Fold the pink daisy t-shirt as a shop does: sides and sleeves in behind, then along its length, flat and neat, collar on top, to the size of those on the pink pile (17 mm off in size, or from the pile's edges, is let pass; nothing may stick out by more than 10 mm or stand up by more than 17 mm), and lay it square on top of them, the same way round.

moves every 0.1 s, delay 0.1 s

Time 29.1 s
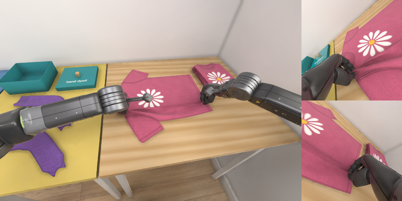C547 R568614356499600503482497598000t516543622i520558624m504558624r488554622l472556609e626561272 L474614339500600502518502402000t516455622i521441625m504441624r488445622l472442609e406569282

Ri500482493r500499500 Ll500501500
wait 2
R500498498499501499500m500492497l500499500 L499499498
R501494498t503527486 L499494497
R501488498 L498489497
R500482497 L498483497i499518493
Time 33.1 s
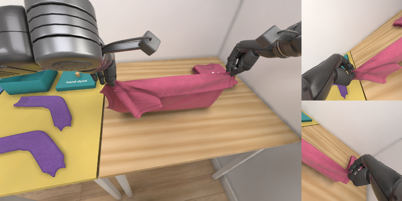C547 R568557338497599514483486597000t516543622i521558625m504557625r488552622l472554609e630549266 L474557321497599514518514403000t515455621i520441625m504442624r488445622l472443609e402529278

R500471485502500500500 L500472485502500500500e500473488
R500472485502500500500 L500473485502500500500e501473487
R500473485502500500500 L500473485e503474487
R500473485 L500472485502500500500e502474485
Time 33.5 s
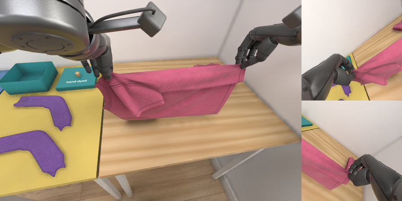C547 R569547333497599516483484597000t516543622i521558625m504557625r488552622l472554609e630547266 L474547316497599517518517403000t515455621i520441625m504442624r488445622l472443609e402517274

R500475485501500500500 L500474484e501474483
R501475485501500500500 L500475484502500500500e502477485
R501476485502500500500 L500477485e503482488
R501477485 L500478486501500500500e504483488
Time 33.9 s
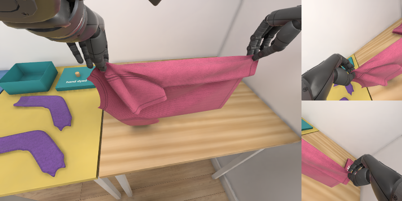C547 R569537328497598518483482597000t516543622i521558625m504557625r488552622l472554609e629545268 L475537310497598519518519403000t515455621i520441625m504442624r488445622l472443609e403508268

R500479487 L500479487e503480484
R500480487 L500480487501500500500e502482485
R500482488501500501500 L500483488e503487489
R500484489 L500484488501500500500
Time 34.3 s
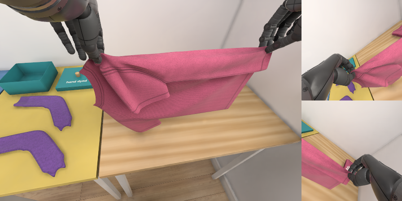C547 R570530323497598519483480597000t516543622i521558625m504557625r488552622l472554609e627542270 L475530306497598520518520404000t515455621i520441625m504442624r488445622l472443609e403501262

R500485490501500500500 L500485490
R500487491 L500487491
R500491493 L500492494
hold
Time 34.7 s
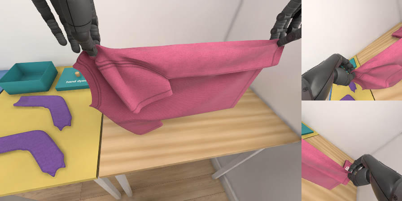C547 R570525320496598521483479596000t516543622i521558625m504558625r488552622l472554609e626540272 L476525303497598520518521404000t515455621i520441625m504442624r488445622l472443609e404498259

R499498499
hold
hold
hold
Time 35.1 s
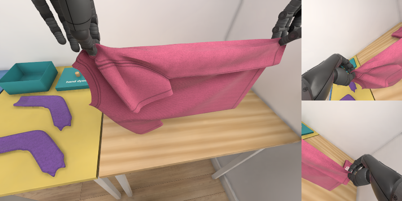C547 R570524319496598520483479596000t516543622i521558625m504558625r488552622l472554609e626540272 L476524302497598520518521404000t515455621i520441625m504442624r488445622l472443609e404497259

L499499499501500500500
hold
hold
hold
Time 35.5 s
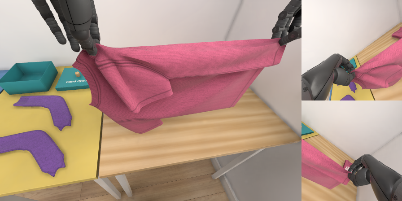C547 R570524319496598520483479596000t516543622i521558625m504558625r488552622l472554609e626540272 L476524302496598521518521404000t515455621i520441625m504442624r488445622l472443609e404497259

hold
hold
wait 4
R500499492 L500499492498500500500
R502499485501500500500 L501499485496500500500e501492492
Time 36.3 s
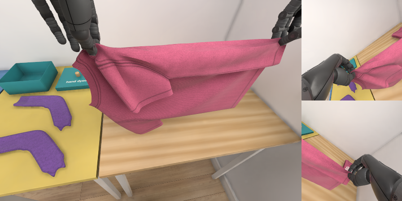C547 R570524319496598520483479596000t516543622i521558625m504558625r488552622l472554609e626540272 L476524302496598521518521404000t515455621i520441625m504442624r488445622l472443609e404497259

R503499481 L502499482496500500500e502489489
R502499482 L502499483496500499500e501490488
R501499485501499500500 L501500486496500499500e501494493
R501499488 L500500489496500499500
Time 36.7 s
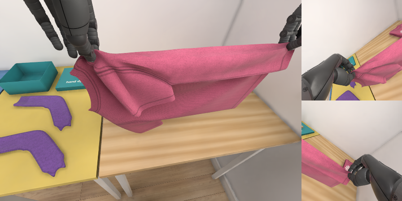C547 R571524314496598521483478596000t516543622i521558625m504558625r488552622l472554609e628540269 L477524297497599516518517403000t515455621i520441625m504442624r488445622l472443609e405494256

R501499490 L500500491496500499500
R500500492 L501500492497500499500
R500500493 L500500493497500500500
R500500494 L500500494498500500500
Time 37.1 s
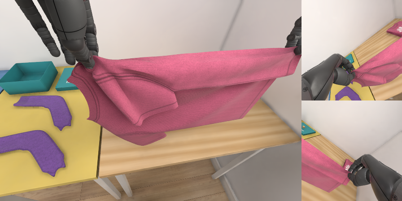C547 R572524310496597522482478596000t516543622i521558625m504558625r488552622l472554609e629541266 L477525293498599511518511402000t515455621i520441625m504442624r488445622l472443609e405493255

R500500496 L499500496
R499500497 L499501498499500500500
R499502500 L499502500
R499504502 L498504502
